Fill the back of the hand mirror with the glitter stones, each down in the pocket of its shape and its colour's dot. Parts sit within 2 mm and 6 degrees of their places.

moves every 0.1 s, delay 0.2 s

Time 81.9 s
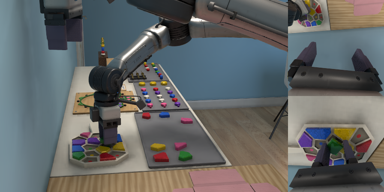C518 R476617510500600500537500407037e529542565 L460538460500600500486500401094e511504397

R499502501
R500502500500500500510
R500502500500500500505
hold
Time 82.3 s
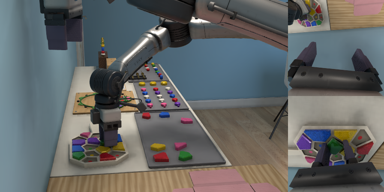C518 R476619510499600499537500407037e529543565 L460538460500600500486500401094e511504397

hold
hold
hold
R501497500
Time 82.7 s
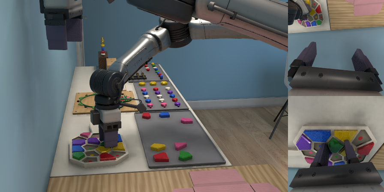C518 R476620510499600499537500407042e529543565 L460538460500600500486500401094e511504397

R502493500500500500494
R511490500501498500500e502488506
R522490501501495500500
R539492502500491500500
R552495502500487500500
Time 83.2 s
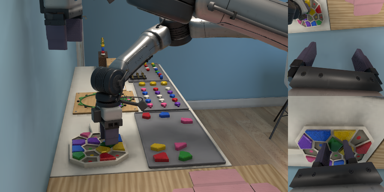C518 R478617510499600500538500407036e530541566 L460538460500600500486500401094e511504397

R560497502500486499500
R561500501500486499500
R561503501500486499500e512495520
R560505501500485499500
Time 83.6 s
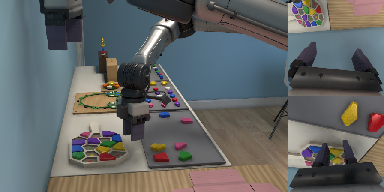C518 R495615510498600500550501414036e535537576 L460538460500600500486500401094e511504397

R551506502500488499500
R539507501500491499500
R522507500
R508507500500498500500
